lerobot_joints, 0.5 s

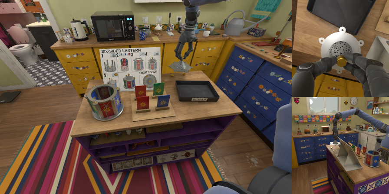R joints 129 34 -140 76 -72 37 22, 897 -440 193, 0 1 -100, -19 98 1, 15, tips 0 -19 175, 15 18 177, -15 19 177. Torso joints 573. Camera 138 -21 554, 72 -13 -68, -18 -98 0
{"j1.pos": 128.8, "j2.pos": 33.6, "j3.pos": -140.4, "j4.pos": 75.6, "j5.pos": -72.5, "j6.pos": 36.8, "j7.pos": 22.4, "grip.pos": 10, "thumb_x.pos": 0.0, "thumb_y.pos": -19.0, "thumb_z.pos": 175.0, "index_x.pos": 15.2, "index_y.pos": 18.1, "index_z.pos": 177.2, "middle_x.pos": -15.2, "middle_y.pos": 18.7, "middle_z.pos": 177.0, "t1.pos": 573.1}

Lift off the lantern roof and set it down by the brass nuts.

{"j1.pos": 121.3, "j2.pos": 37.3, "j3.pos": -135.4, "j4.pos": 75.1, "j5.pos": -71.4, "j6.pos": 29.6, "j7.pos": 22.9, "grip.pos": 0, "thumb_x.pos": 0.0, "thumb_y.pos": -0.8, "thumb_z.pos": 166.8, "index_x.pos": 15.2, "index_y.pos": 3.2, "index_z.pos": 171.4, "middle_x.pos": -15.2, "middle_y.pos": 4.5, "middle_z.pos": 171.2, "t1.pos": 573.6}
